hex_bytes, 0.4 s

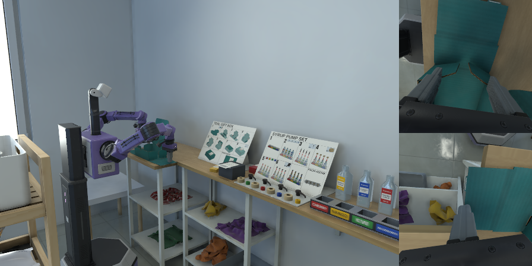R -203 571 2008, 0 99 11, -81 -6 58, 0. L -440 519 2310, 3 100 -5, 80 0 60, 83. Base. Camera 602, 0 19 98, 100 0 0

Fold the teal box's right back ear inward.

8327597EE89F899A54FFF8008008008008008001B3800800800
